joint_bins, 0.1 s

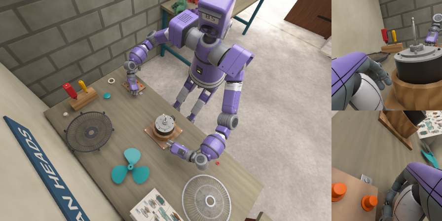R joints 13 55 -11 97 85 -52 -77, 393 -310 4, 22 -5 -97, 33 94 3, 0, tips 17 35 106, 19 56 107, 7 43 71, -10 40 63. L joints 51 33 -18 58 103 -84 -65, 496 203 88, -18 -54 -82, -49 78 -40, 46, tips 15 -16 124, 24 -77 126, 6 -77 126, -10 -40 66. Torso joints 484. Base. Camera 804 340 1040, -41 -31 -86, -70 71 8

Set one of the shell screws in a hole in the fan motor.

127 131 130 132 129 127 132 1 128 128 128 128 128 128 128 128 128 128 128 128 128 128 128 128 128 128 128 122 128 128 128 128 128 128 128 128 128 128 128 128 128 128 128 128
